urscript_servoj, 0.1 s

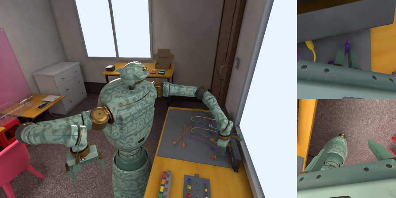R joints 72 109 -39 132 -111 124 -173, 298 -427 259, 0 1 -100, -36 -93 0, 110. L joints 100 40 -105 77 109 -81 68, 620 277 39, 13 1 -99, 11 -99 1, 12. Torso joints 232. Base. Camera 825 -556 860, -63 61 -48, 71 70 -5
servoj([1.2615, 1.8976, -0.6739, 2.3017, -1.9325, 2.1651, -3.0165]) # right
rq_move(0) # right
servoj([1.7456, 0.6985, -1.8249, 1.3522, 1.9074, -1.4076, 1.1941]) # left
rq_move(228) # left
set_torso([0.232])
set_base([0.000, 0.000, 0.0000])

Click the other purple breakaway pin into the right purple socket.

servoj([1.7626, 0.6160, -1.8517, 1.1872, 2.0524, -1.5010, 1.4945]) # left
rq_move(255) # left
set_base([0.000, 0.000, -0.0002])
